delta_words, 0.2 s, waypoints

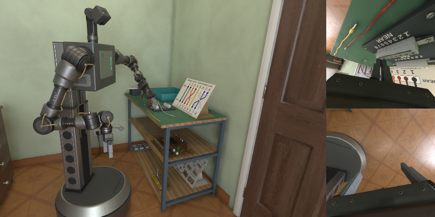R -290 563 959, 9 98 -20, 50 -22 -84, 110. L -39 429 1586, 62 71 -34, 49 -1 87, 5. Base. Camera 1265, 1 28 96, 100 -5 0

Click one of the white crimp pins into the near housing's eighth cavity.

R right 0 L right 1 near 1 tipaway 0 open 15 B500500500
